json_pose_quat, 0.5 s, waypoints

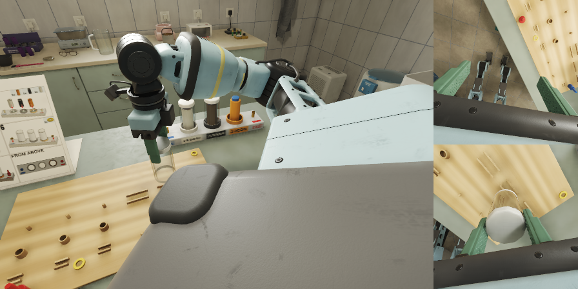R 386 -392 171, -1 0 -100, 25 -97 0, 55. L 431 -34 317, 0 0 -100, 0 -100 0, 110. Base. Head -70 40. Camera 129 -80 503, 26 -72 -64, -94 -34 0
{"right": {"position": [0.386, -0.392, 0.171], "rotation": [0.002, -0.992, -0.127, 0.005], "gripper": 0.055}, "left": {"position": [0.431, -0.034, 0.317], "rotation": [0.001, -1.000, 0.000, 0.000], "gripper": 0.110}, "base": [0.000, 0.000, 0.000], "head": [-1.221, 0.695]}

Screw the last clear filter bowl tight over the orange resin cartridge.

{"right": {"position": [0.510, -0.525, 0.241], "rotation": [0.004, -0.915, -0.404, 0.006], "gripper": 0.046}, "left": {"position": [0.431, -0.034, 0.318]}, "head": [-1.220, 0.696]}
